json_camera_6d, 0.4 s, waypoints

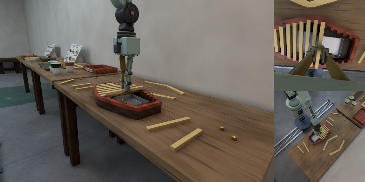R -59 -26 815, -4 95 29, 61 26 -75, 17. Camera 307, 4 -96 -29
{"arm": {"position": [-0.059, -0.026, 0.815], "rotation": [0.793, -0.149, 0.590, 0.607, 0.258, -0.751], "gripper": 0.017}}

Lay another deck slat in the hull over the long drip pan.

{"arm": {"position": [-0.059, -0.024, 0.817], "rotation": [0.793, -0.149, 0.591, 0.608, 0.253, -0.752], "gripper": 0.000}}
